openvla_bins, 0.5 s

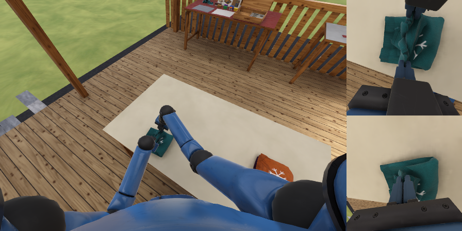R -80 92 929, -20 50 84, 87 49 -8, 6. L -136 182 861, -5 23 97, 86 50 -8, 4. Base. Head -3 54. Camera 911, 0 -58 -81

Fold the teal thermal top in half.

110 137 156 131 125 132 20 110 137 157 132 126 132 5 128 128 128 128 128
